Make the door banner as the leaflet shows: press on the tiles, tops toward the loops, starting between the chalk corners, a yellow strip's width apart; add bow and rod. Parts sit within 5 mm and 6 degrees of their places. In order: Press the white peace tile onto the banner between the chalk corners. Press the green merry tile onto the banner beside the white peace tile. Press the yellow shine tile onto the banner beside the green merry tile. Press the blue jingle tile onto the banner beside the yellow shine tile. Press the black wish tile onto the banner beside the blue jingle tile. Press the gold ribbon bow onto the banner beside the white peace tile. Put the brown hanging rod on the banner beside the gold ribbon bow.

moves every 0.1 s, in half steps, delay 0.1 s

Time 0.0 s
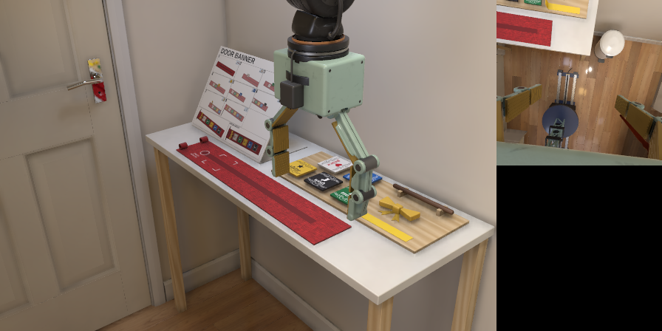C527 R528612439500600500558500418176e462433413

hold
B505500500
B518500500
B532500500
B540500500
B537500500
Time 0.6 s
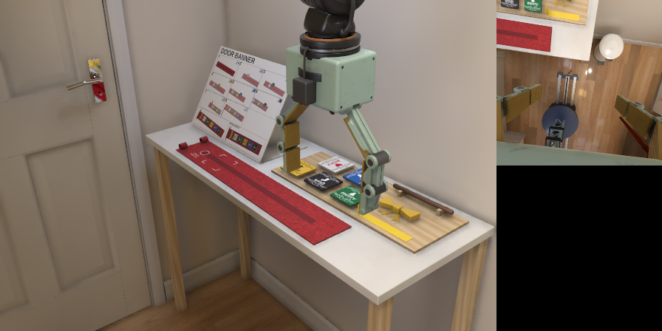C527 R535612444500600500558500418176e467433416

B524500500
hold
hold
hold
hold
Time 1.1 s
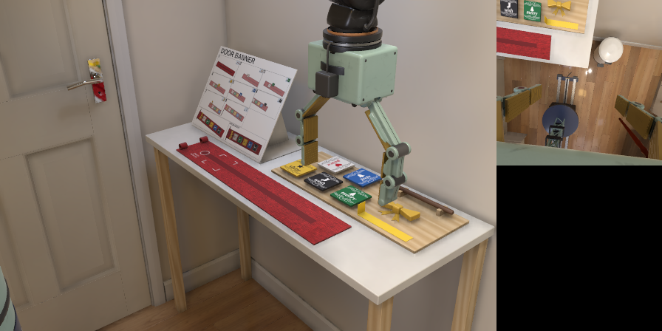C527 R542612448500600500558500418176e476434423

hold
hold
R502504514500500500460
R504508534500498500460
R506516566500490500460
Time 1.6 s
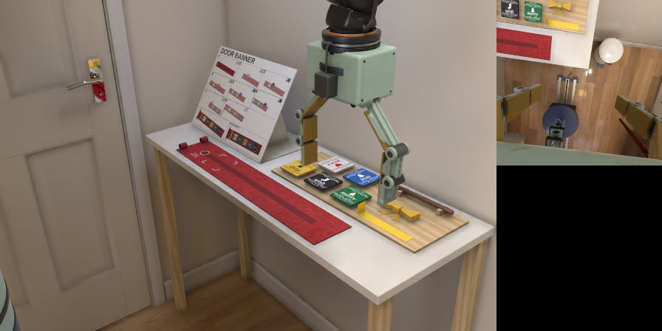C527 R542613450500600500558500418175e476434423

R509520590500482500460
R511524607500470500460
R511526613502460500460
R512528617502454498460
R512528617504454498473
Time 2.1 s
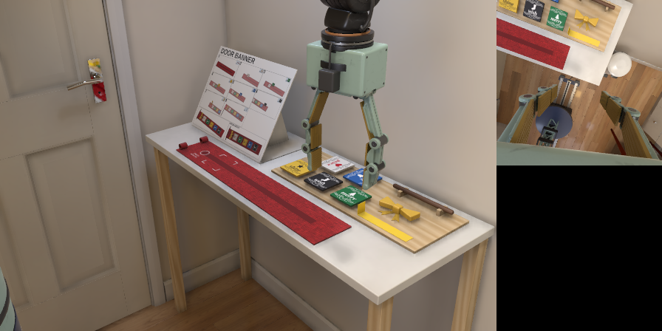C527 R544618475499600499576500435106e479441438

R512526617504452498500
R512526615504452500500
R512528617504452500500
R514528615504454500500
R514528615506452497500
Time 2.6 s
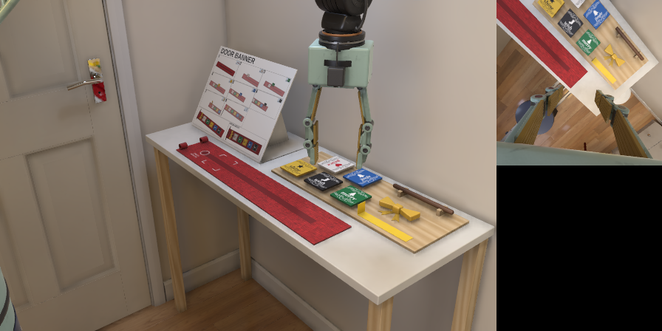C527 R547626506499600498596501473086e482454457

R512526617506452497500
R512528617504452498500
R512528617504452498500
R512530615506452497500
R514530615506454497500
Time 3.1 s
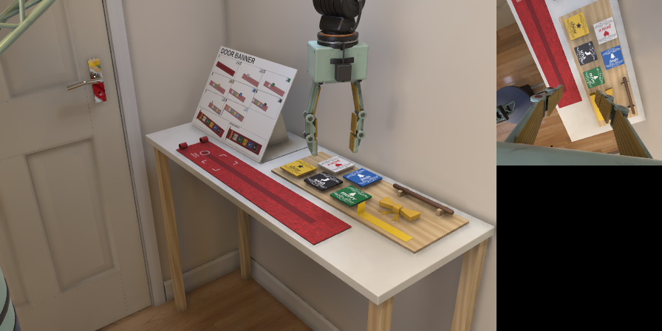C527 R550633536499600498599501517086e484470476

R514530615506454499500
R512534617504454500500
R513536613506460497500
R513540613506470497500
R512544605506482497500
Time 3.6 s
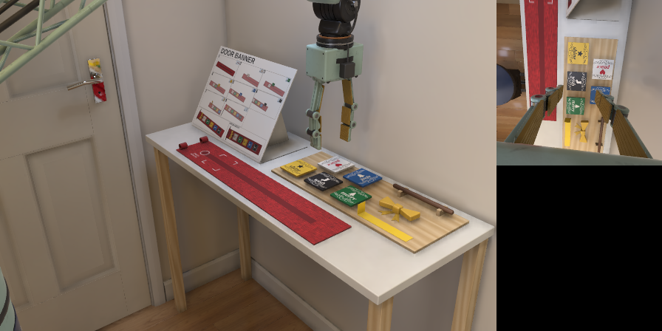C527 R553641566498600498585502553086e485492493

R511548595
R508542566
R506532538
R504516516
hold
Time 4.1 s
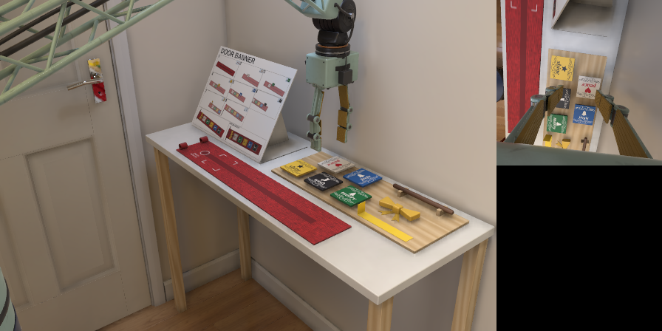C527 R554651584499600498582502558086e486516504

R502498500504500498500
hold
hold
R500500500
hold
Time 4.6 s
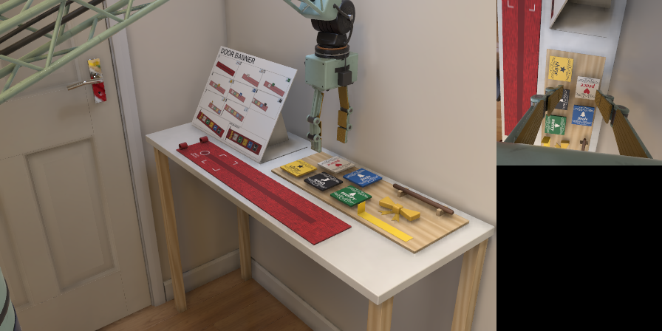C527 R555651584500600500582500558086e486514504

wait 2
R504508504
R511518507
R520538512
R524552515
R522558516
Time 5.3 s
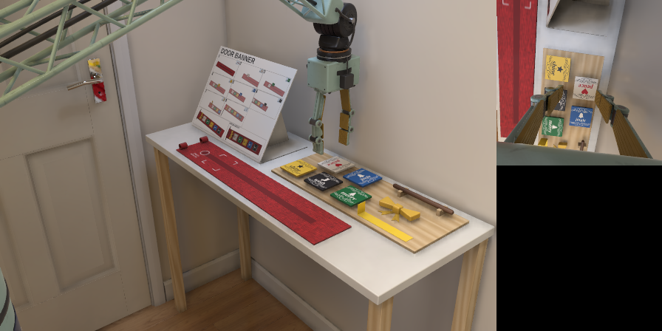C527 R557654586500600500582500558086e487520505

R518554512
R511540507
R504528504
R500518500
R500512500
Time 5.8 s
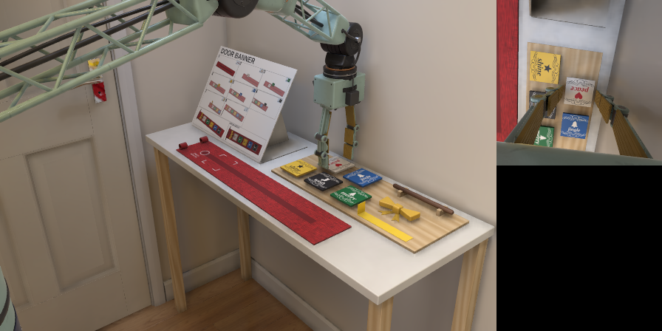C527 R560667588499600499582501558086e490535507

R500508500
R500504500
hold
hold
hold
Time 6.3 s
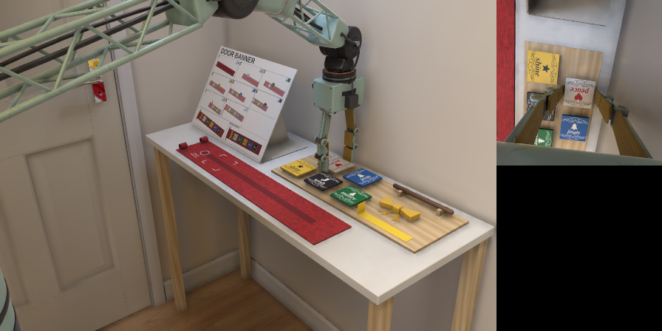C527 R560668588500600500582500558086e490535507

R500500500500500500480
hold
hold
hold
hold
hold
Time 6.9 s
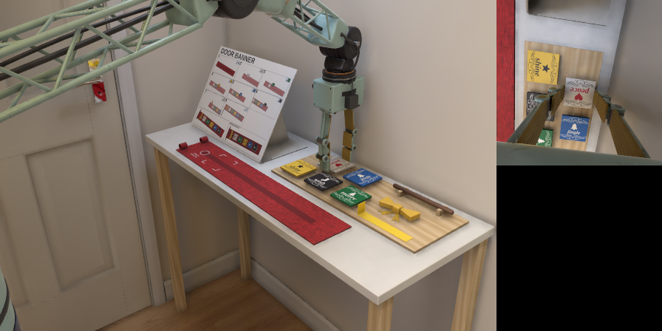C527 R560669588500600500582500558075e490535507

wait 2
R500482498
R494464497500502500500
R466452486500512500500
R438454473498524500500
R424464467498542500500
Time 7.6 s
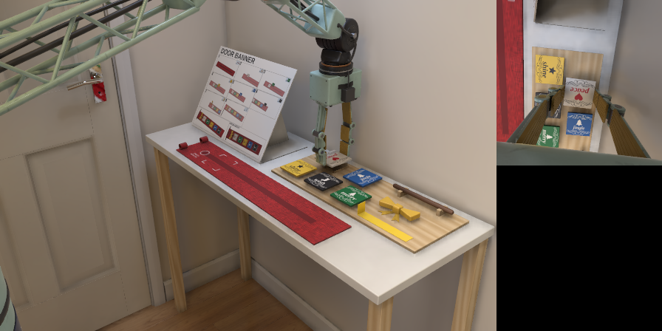C527 R556662586500600501585499552076e488527506

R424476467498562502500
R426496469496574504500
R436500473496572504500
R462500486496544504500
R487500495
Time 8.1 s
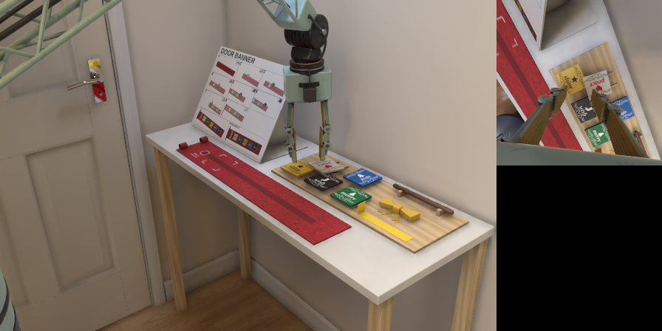C527 R538658578502600502600498499066e479502504

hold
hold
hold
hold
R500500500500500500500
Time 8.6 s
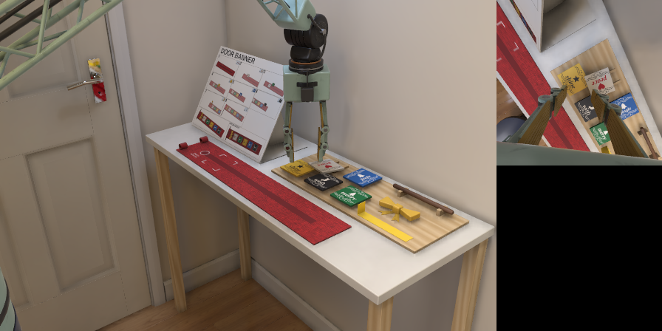C527 R537658578500600500600500497066e478502504

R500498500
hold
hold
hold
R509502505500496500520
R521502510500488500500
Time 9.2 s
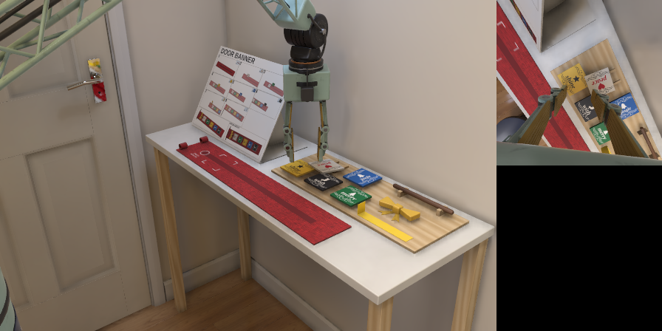C527 R537658578500600500600500497066e478502504

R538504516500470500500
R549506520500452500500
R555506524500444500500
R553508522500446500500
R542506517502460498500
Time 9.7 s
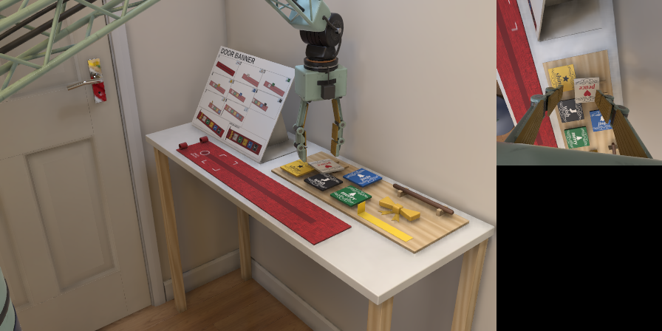C527 R549659583499600499594501533086e483513505

R530506513502480498500
R515502506502492498500
hold
hold
R498500500502502498500
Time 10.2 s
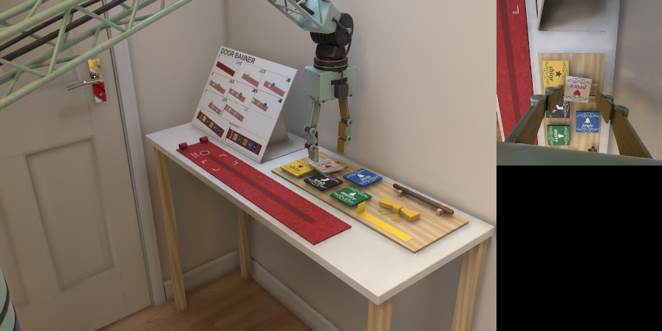C527 R554659585500600499588501547086e486521506

hold
hold
hold
hold
hold
R500508502496500504500
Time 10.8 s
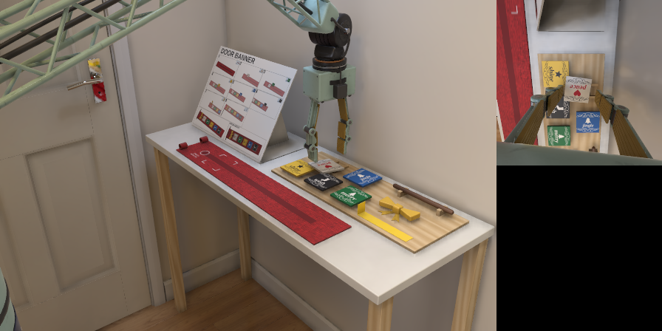C527 R554660585500600500589500546086e486519506

R500516500493500509500
R500526500491500511500
R498524498493500509500
R498522498497500506500
R498522498
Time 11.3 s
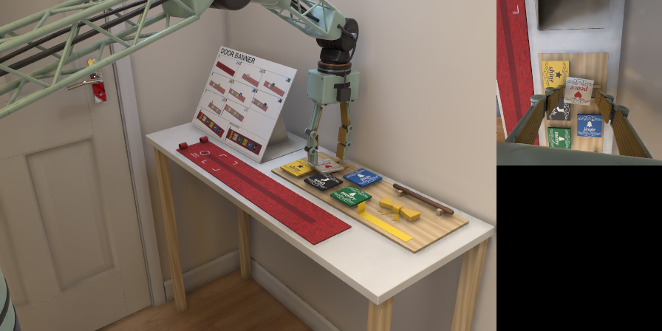C527 R553664585494600495589508546086e488531508

R500518498
R498514500
R500506500
R500504500
hold
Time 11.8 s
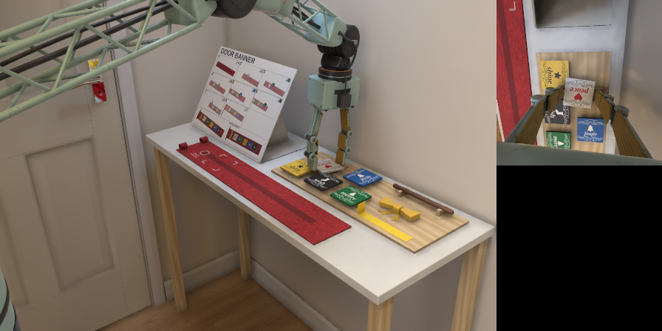C527 R553667585493600495589509546086e489535508

R500502500500500500480
hold
R500500500
hold
hold
hold
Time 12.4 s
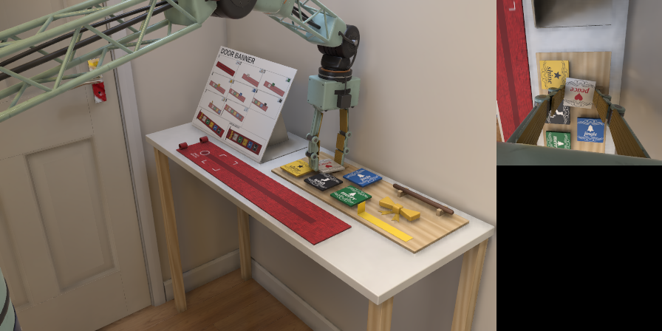C527 R553667585493600495589509546075e489535508

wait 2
R498484500
R492468497
R463454490
R429454482500502500500
R402468475500512500500
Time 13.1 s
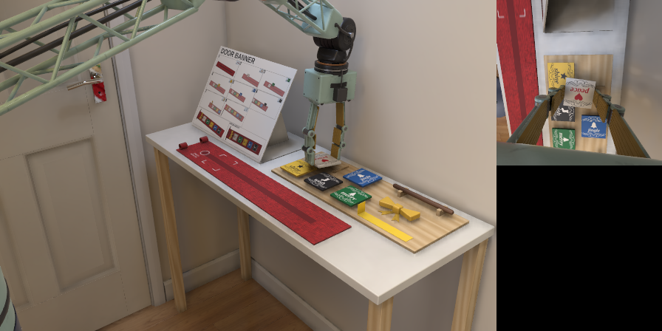C527 R548661584493600496589508545075e487527507

R398482474500528502500
R411496478498548502500
R428498486498566504500
R443500493498574504500
R447500496500574502500
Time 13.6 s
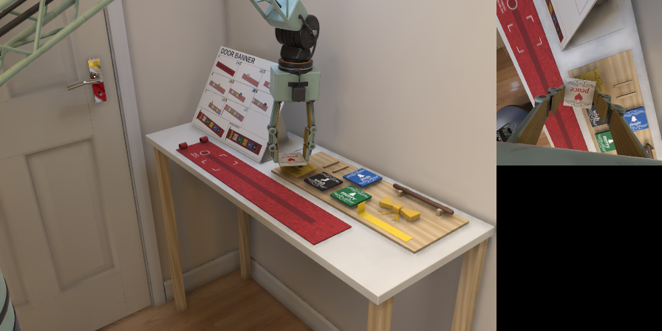C527 R526658579494600500600506507075e476500506

R446498502500574500500
R444500503498574500500
R446500506498572500500
R447500508498572500500
R447498512498572500500
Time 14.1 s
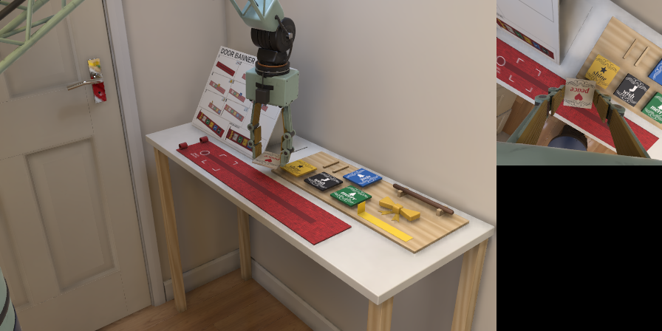C527 R511658579496600504582505443075e468492506

R450500516498572500500
R452500520498570500500
R452500524498570500500
R455500527498568500500
R457500531498568500500
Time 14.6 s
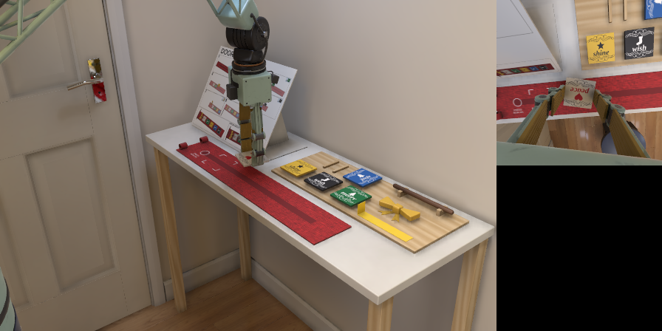C527 R498658584499600504529504404075e459488510

R460500533498570500500
R460500535498570500500
R462500537498570500500
R462502539498572502500
R461504541500574502500
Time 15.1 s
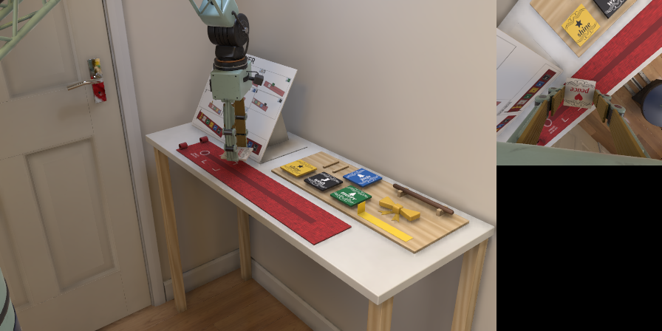C527 R488658593501600501466501406075e450490516

R461506541500574502500
R455516546500564502500
R450532552500550502500
R457540543502532500500
R477540523502514500500
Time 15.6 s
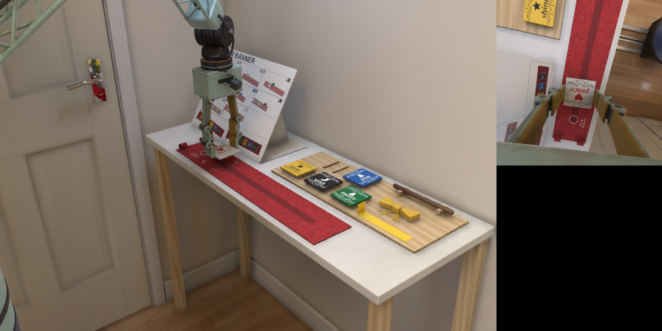C527 R476663605500600499420499440075e443498524

R495526507
R502512500
hold
R500498500
hold
